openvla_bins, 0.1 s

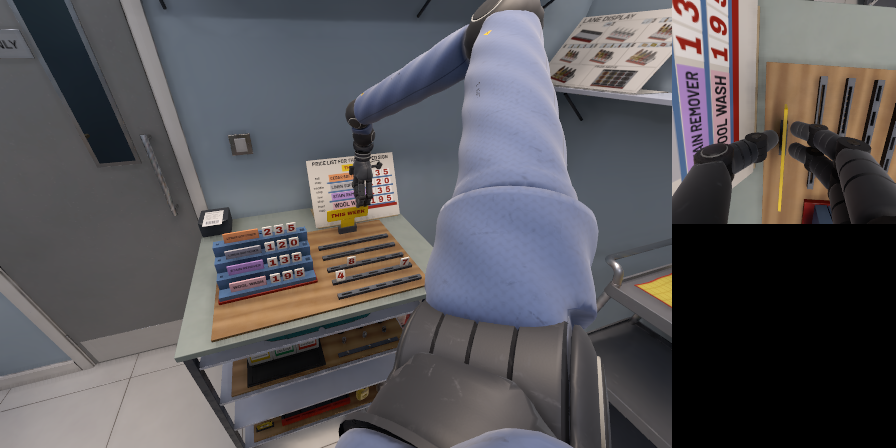R 99 -96 1056, 0 82 57, 30 54 -79, 14, tips 0 -19 176, 15 18 178, -15 17 178. Base. Head -51 33. Camera 1515, 0 -83 -56

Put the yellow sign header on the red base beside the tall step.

127 133 131 128 128 128 23 128 128 128 128 128 128 128 128 128 128 128 128 128 128
